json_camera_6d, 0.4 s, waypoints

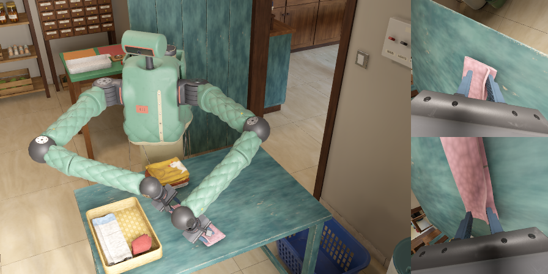R -132 309 1833, 46 50 74, -64 76 -12, 32. L 11 405 1681, 46 50 73, -64 76 -12, 32. Base. Camera 1282, -1 -84 -54
{"right": {"position": [-0.132, 0.309, 1.833], "rotation": [0.617, 0.418, -0.666, -0.640, 0.759, -0.117], "gripper": 0.032}, "left": {"position": [0.011, 0.405, 1.681], "rotation": [0.615, 0.418, -0.668, -0.641, 0.759, -0.116], "gripper": 0.032}, "base": [0.000, 0.000, 0.000]}

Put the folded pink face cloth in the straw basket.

{"right": {"position": [-0.141, 0.292, 1.813], "rotation": [0.628, 0.409, -0.662, -0.729, 0.608, -0.315], "gripper": 0.044}, "left": {"position": [0.002, 0.389, 1.661], "rotation": [0.625, 0.411, -0.663, -0.730, 0.609, -0.310], "gripper": 0.044}, "base": [0.000, 0.000, 0.000]}
